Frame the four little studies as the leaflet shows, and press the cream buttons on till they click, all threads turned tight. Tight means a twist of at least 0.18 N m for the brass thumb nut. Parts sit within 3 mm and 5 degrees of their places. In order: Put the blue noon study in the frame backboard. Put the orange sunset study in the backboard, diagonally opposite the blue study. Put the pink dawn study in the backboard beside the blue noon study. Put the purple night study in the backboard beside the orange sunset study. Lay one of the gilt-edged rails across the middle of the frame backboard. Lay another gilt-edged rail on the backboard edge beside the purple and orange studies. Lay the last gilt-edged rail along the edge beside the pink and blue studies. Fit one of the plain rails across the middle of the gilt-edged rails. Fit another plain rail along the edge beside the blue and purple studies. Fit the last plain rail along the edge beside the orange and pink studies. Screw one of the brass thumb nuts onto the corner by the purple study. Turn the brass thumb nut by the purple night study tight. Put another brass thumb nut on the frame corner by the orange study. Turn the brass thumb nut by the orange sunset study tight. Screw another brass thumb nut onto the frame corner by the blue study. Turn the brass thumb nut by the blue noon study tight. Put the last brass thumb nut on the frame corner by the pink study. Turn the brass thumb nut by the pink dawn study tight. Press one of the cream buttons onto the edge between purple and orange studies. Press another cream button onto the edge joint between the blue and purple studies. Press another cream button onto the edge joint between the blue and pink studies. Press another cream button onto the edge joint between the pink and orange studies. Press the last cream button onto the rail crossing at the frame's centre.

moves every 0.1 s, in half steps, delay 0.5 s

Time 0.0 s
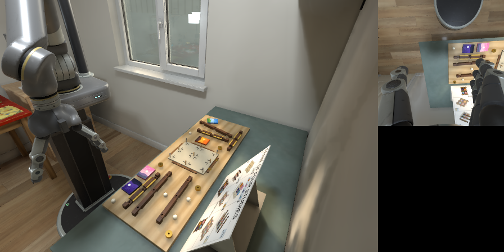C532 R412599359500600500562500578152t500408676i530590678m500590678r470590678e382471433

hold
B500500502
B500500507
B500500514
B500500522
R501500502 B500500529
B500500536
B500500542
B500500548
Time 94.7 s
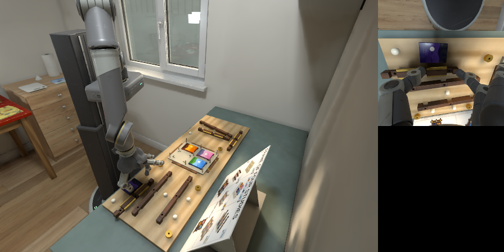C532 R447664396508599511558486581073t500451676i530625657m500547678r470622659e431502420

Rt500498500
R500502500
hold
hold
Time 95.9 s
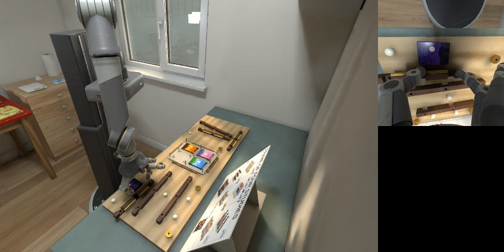C532 R448669395508599511558487580074t500450676i530625657m500547678r470622659e432506417

R497488503
R498484501
R500488500t500501500
hold
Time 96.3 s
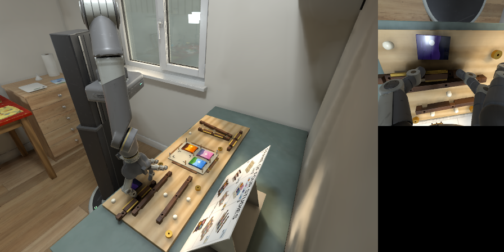C532 R450668393508599511558487581075t500449676i530625657m500547678r470622659e434507417

hold
R500498500m500499500r500503497
R500488500t500505496m500495494
R498476501500504500500t500505495
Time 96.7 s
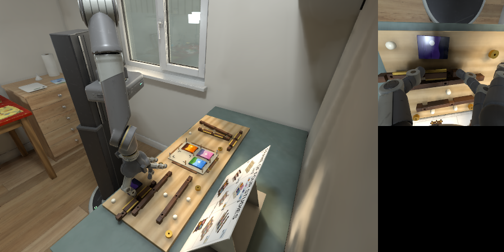C532 R450666393508599511558486581075t500449676i530625657m500547678r470622659e433505418

R494468502500518500500t500505493m500495492r500503497
R490466504500536500500t500504493m500497494
R483480507500560500500t500503498i500499500m500498500r500503497e499476520
R474494510500582503500t500507499i500497503m500491499r500501499e499484514
R472500511500596503500t500501498i500500499m500500499r500504496e492486509
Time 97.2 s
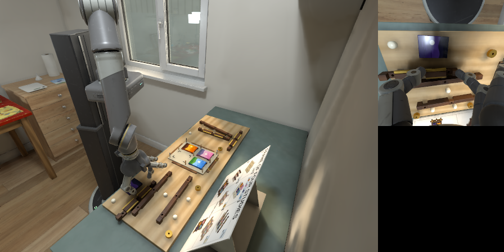C532 R450664393508599511558486580068t500452675i530625657m500543675r470622660e433504419

R470502511500602503500t500502500i500498502m500495497r500503497e490488506
R468504512500600503500t500505499i500495504m500491496r500499501e490492504
R472506511500596503500t500498499i500503497m500503500r500505496e490494501
R477510510498584501500t500497498m500507501r500505496e489500496
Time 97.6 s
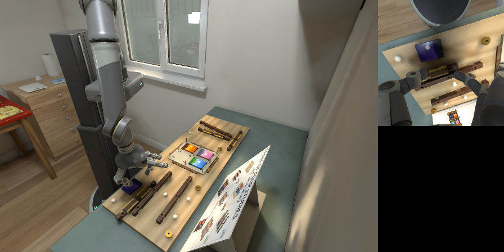C532 R447659394511599507583487555059t500457669i530624658m500540670r470621661e432498424

R483512507500564500500i500508493m500508501e488504492
R488510505501540502500i500505496r500503497e486506491
R493508501500518500500i500505496e489504491
R498506501500506500500i500502498e495504494
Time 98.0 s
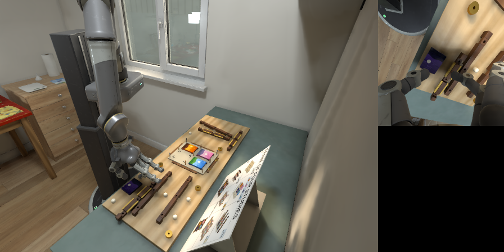C532 R440659397511599498598489481045t500462667i530618663m500531666r470619662e430496425

hold
hold
hold
hold
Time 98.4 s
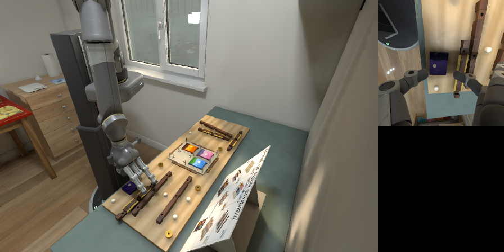C532 R437661398509599494581490443057t500459666i530624658m500539668r470624658e427496424

R500506500
R502514499
R500528500
R499542498
R499548498
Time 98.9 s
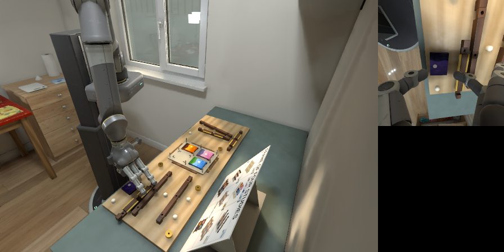C532 R437662398508599494580490442058t500458666i530623659m500539668r470625657e426497423

R500544500
R502530499
R502516499
R503512497e467518487
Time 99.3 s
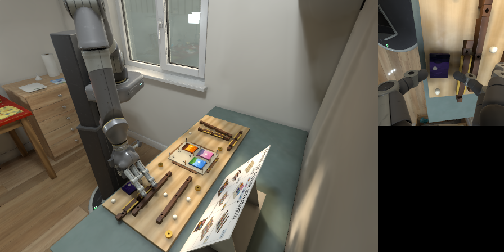C532 R437667398508599494581490442058t500458666i530623659m500539668r470625657e423500419

Rt500498502e463516488
R503510497t500498503
hold
Rt500500501i500502498m500496494
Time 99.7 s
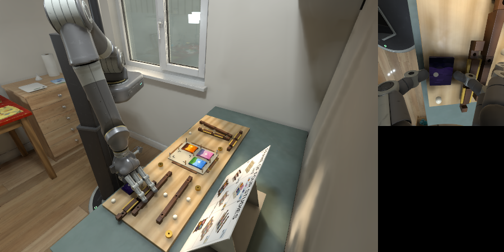C532 R436674398508600494581490442056t500460664i530623659m500539668r470625657e414508411

Rt500504495m500495493
Rm500496494
Rt500504496m500496497
Rt500501500m500501500
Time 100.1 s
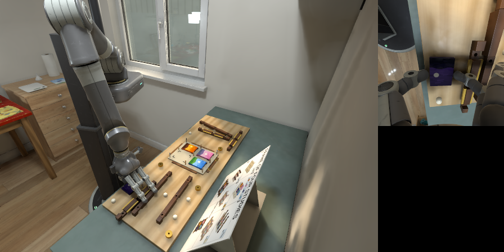C532 R436674398507600494581491441056t500460663i530623659m500539668r470625657e414509411

Rt500499504i500501499m500498500r500496503
Rt500499505i500498501r500493506
Rt500501501i500497502m500496498r500493506
Ri500498502r500493505
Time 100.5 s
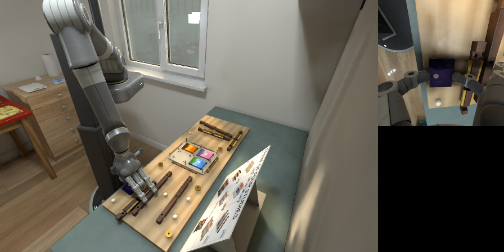C532 R437676398508600494581491442048t500463659i530622659m500534660r470625657e412510410

Rm500497499r500492506
Rt500503498m500496499
Ri500499500
Rr500493505
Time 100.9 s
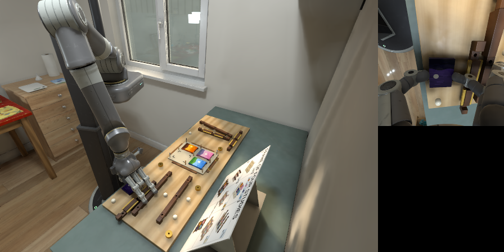C532 R437675398508599494581490442049t500462661i530619662m500534661r470621660e410510410

Rt500502499i500501499r500503498
Ri500501499r500503498
hold
Rr500502498
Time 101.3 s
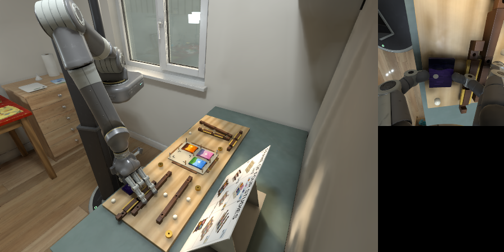C532 R437675397509599493581489442049t500462660i530617664m500534660r470617663e408511409

Rr500501499
Rr500502499
Rr500503498
hold
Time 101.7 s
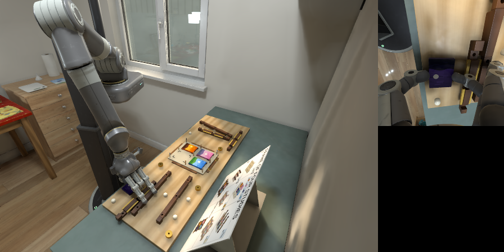C532 R437675397509599493580488442048t500463660i530615665m500534660r470620662e407511409

hold
hold
R500498503i500506496r500503497
R500488503
R500468503
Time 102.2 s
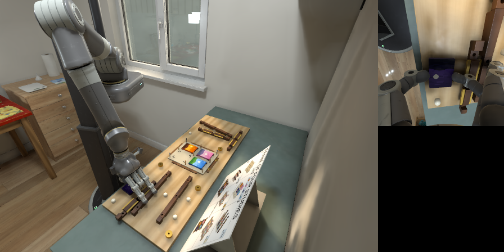C532 R437675397510599494580489442048t500463660i530615665m500534660r470623659e407511409

R500450503i500505496
R501440502i500505495
R505442506500496500500i500505495
R520458517501484502500
R535478533501470502500
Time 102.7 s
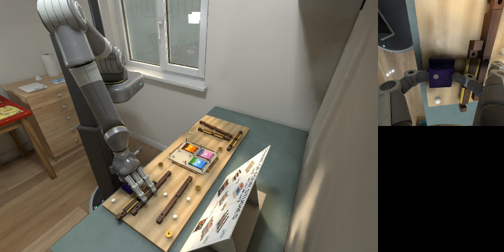C532 R437673397509599494580489442048t500463660i530618663m500534660r470625657e409509410

R560492553500450503500
R582498572500432503500
R597500585501420504500
R603500590501414504500
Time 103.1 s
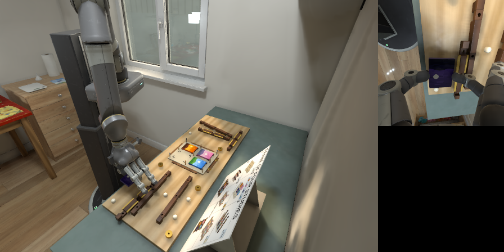C532 R438661398509599494582489444048t500463660i530619662m500534660r470626656e426497423

R603502593500414503500
R601500590500416503500
R599500588500418503500e576504571
R599502586498420501500e566508572
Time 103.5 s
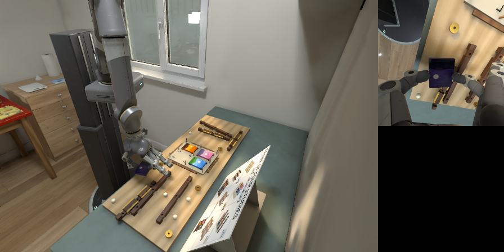C532 R452659411509600498598491483048t500463660i530619662m500534660r470626656e435493430

R583506573500434500500
R563506556500450500500
R538508534500468500500
R516510515500486500500
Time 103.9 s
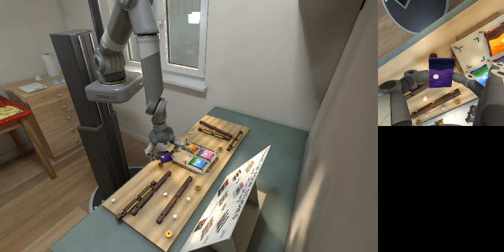C532 R475659432506600503588494547048t500463660i530619662m500534660r470626656e455493445

R505510503502496499500
R503508500
R500506500
R500502500500500500500
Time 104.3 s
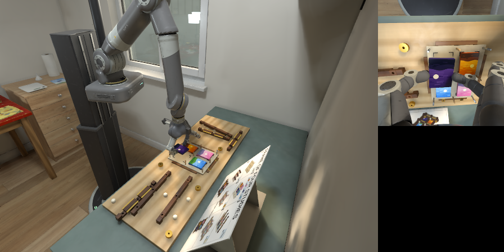C532 R491660447503600504557495582048t500463660i530619662m500534660r470626656e468496459

R499500498
hold
hold
hold
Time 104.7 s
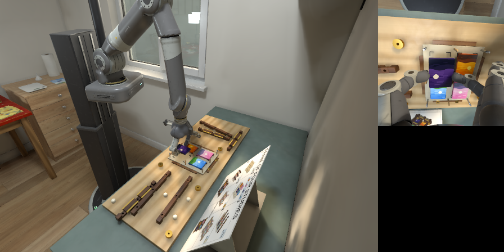C532 R493662448503600505554494584048t500463660i530619662m500534660r470626656e470498459

Rr500498501
hold
Rr500499501
hold
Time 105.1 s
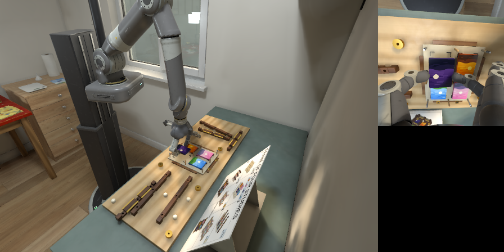C532 R492662448503600505554494584048t500463660i530619662m500534660r470626656e470498459

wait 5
R498502501503500497500
R497504500506498495500
R497510497508500493500
R499518496508500493500
R499528498
R500534500
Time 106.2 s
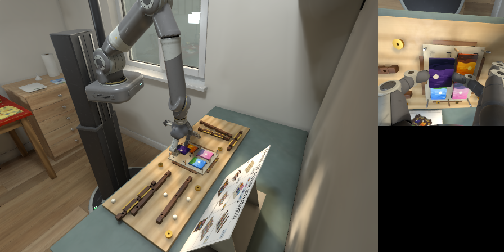C532 R492662448503600505554494584048t500463660i530619662m500534660r470624657e470498459

R501534502
R500530500
R500522500
R500512500
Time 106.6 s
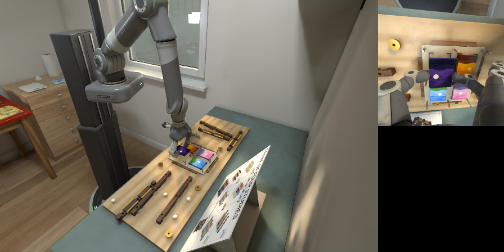C532 R492665447507599510554488584048t500463660i530619662m500534660r470624657e466500449

hold
R500502503502500499500
hold
hold
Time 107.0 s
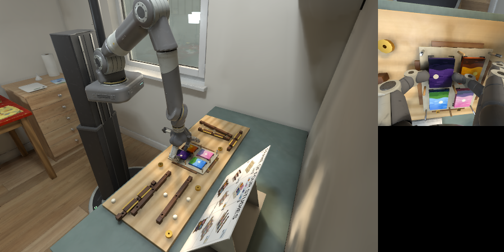C532 R492672447507599510553487584048t500463660i530619662m500534660r470624657e468507444

hold
R500500503
R500498503
R500496500500502500500
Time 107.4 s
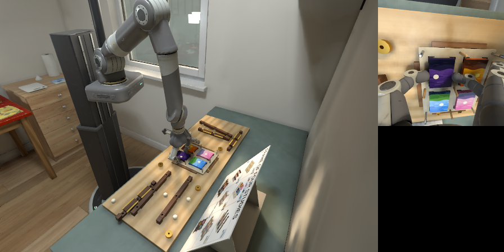C532 R492673447508599510553487584048t500463659i530619662m500534660r470624657e468508443

R500496500500504500500
R500498500500504500500
hold
R500504500
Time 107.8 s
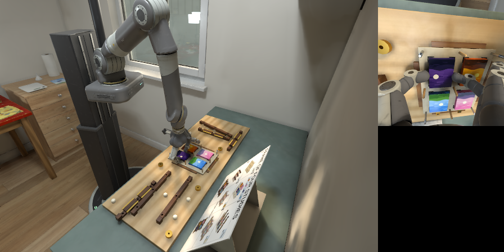C532 R492673448508599510553487584048t500463659i530619662m500534660r470624657e468508443

R500506503
hold
R501504502
hold
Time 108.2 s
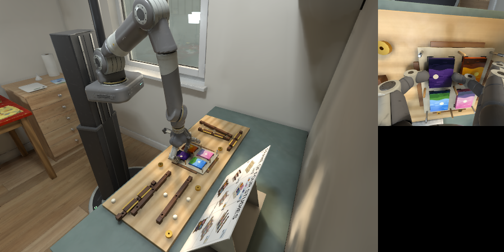C532 R492673448508599510555487582048t500462660i530619662m500534660r470624657e468507443

hold
hold
R501500502
R500498503
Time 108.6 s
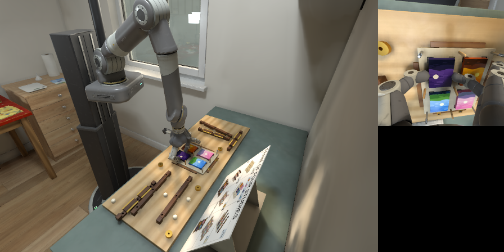C532 R492673448508599510555487582048t500462659i530619662m500534660r470624657e468508443

R501496502498502494500
R501496502494504490500
R501498502495502491500
hold
R502504499
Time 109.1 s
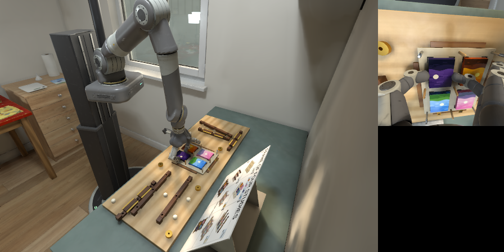C532 R492673448508599510555488582048t500462659i530619662m500534660r470624657e468508443

R500506500
R501506502
hold
Rm500500501
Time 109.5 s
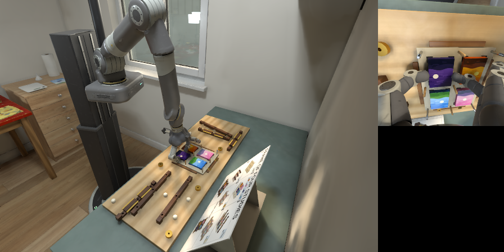C532 R493673448513599507556487582048t500462660i530619662m500534660r470624657e465507439

hold
hold
R501500502
R501498502m500501501
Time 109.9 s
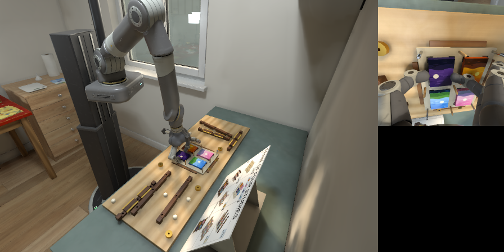C532 R493673448513599507556487582045t500462659i530619662m500531659r470624657e465508438

R503498500497502497500
R503496500496502493500m500499500
R503498500
R500502500
R501506502
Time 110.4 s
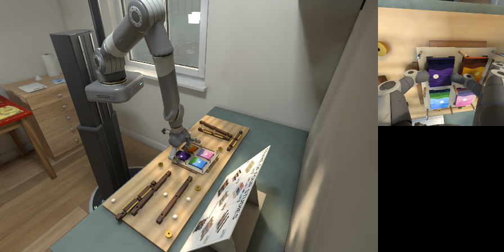C532 R493673448513599507556487582045t500462659i530619662m500531659r470624657e465508439

R501506502
hold
R501504502
hold
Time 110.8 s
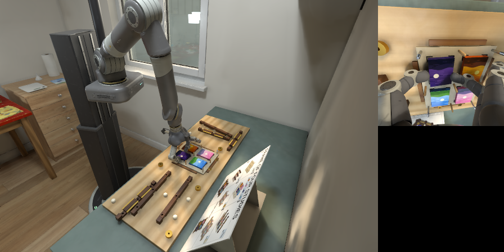C532 R493673447516599505556487582045t500463659i530619662m500530659r470624657e462508436

hold
hold
R501502502
R501498502
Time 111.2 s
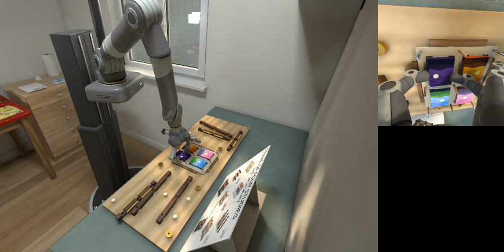C532 R493673448516599505556487582044t500463659i530619662m500530659r470624657e462509435

R500496500
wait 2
R500502500
R500504500
R500506503
hold
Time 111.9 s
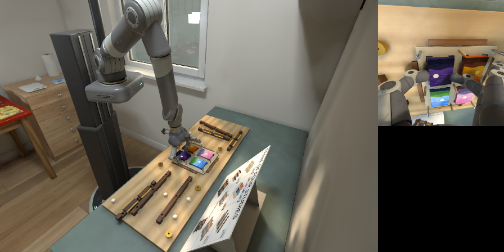C532 R493673447516599505556487582044t500463659i530619662m500530659r470624657e462508436

R500504503
hold
hold
hold
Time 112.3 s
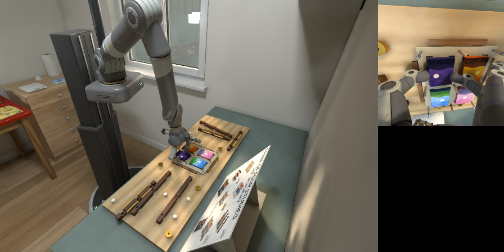C532 R493673447516599505556487582044t500463659i530619662m500530659r470624657e462508436

R500502503t500501500i500503498
Rt500499500i500501500
R501498502t500499502m500502500
R501496502t500497505i500499501m500503500
R501494502t500496506m500505502
R500494500t500494508i500502499m500507508
R500496500t500496506i500504497m500506508
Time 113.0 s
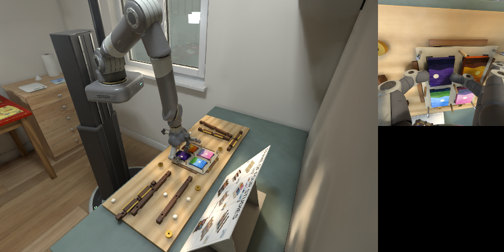C532 R493673447516599505556487582044t500463659i530619662m500530659r470624657e462509436

Rt500494504i500505496m500504505
Rt500497501i500504496r500501500
Rt500497499i500503497m500501501
Rt500500498m500496494
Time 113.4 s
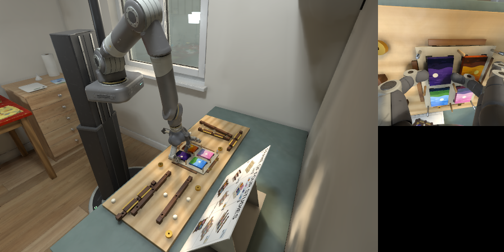C532 R493672448516599505556487582049t500460663i530619662m500532659r470624657e462507437

R500496500t500500496m500488493
R500480500t500499498
R500454500t500499500m500490498
R503440503t500499501
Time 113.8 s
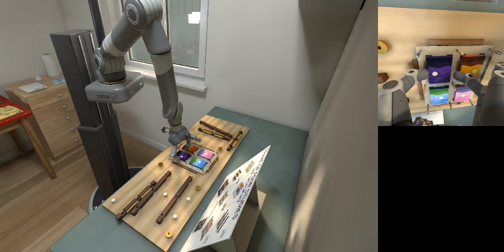C532 R493671448516599505556487582056t500460667i530622659m500539667r470625657e462506438

R513452515498500501500t500502499m500497498r500501499
R524474530t500510495i500501499m500490495r500498501
R540490548500498506500t500508495i500504496m500499500r500501499
R549498561498498507500t500512497i500504496
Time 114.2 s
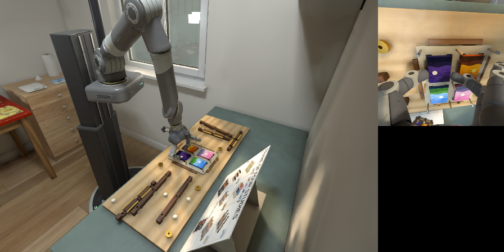C532 R493669448516599505556487582046t500460663i530621660m500530661r470624658e462505439

R557500570497498505500t500507499
R559500576498496507500t500505499e550506605
R560500575498496507500t500501499m500498500e543510603
R566500581498496507500t500505497i500502498m500490496r500499500e536514601
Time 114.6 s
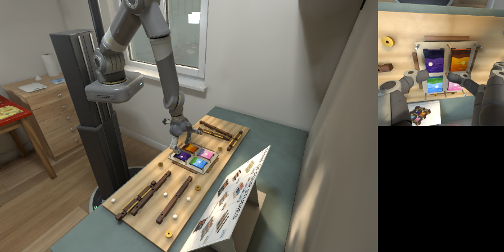C532 R496659451516599504556487582036t500463661i530621661m500522658r470622659e461495449

R576502595497496508500t500501499i500505496m500498499r500502498e533522601
R580504603497496508500t500501500m500503501r500505496
R583508603497496508500t500500501i500505496r500503497
R576512595497498508500i500504496r500504497
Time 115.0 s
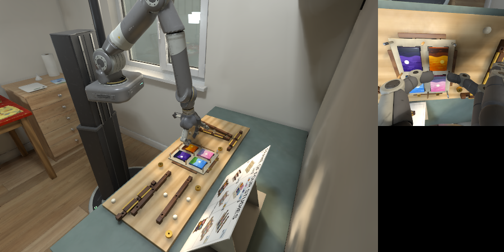C532 R508659466511599504555491583027t500472658i530620661m500523660r470622659e473496471

R560516577497498505500i500502498
R541516552
R522512526500498500500
R509508511
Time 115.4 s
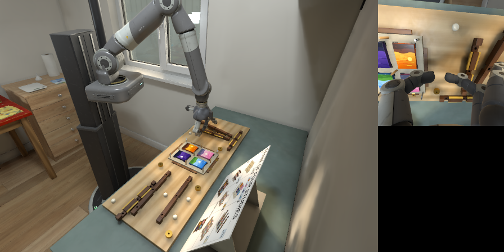C532 R523660486505600502553496585022t500475657i530621660m500519658r470621660e480500493

R503506503
hold
hold
hold
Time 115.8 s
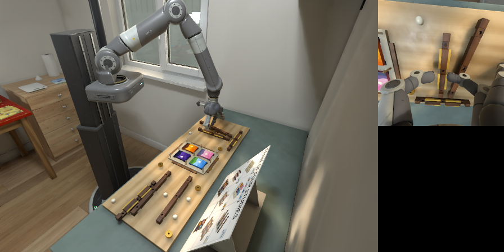C532 R536663503500600499552501586025t500475658i530624657m500523660r470624657e485510509

R500500500
hold
hold
R499506498500502500500
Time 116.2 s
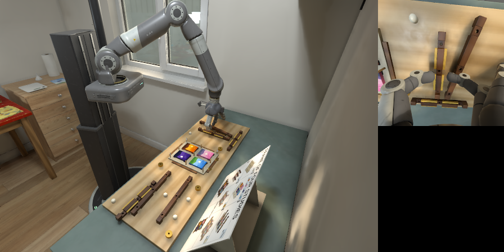C532 R538664505500600500551501586025t500475658i530625657m500523660r470624657e485511510

R497516497500504500500
R497530497500504500500
R499540498
R502534499
R500520500
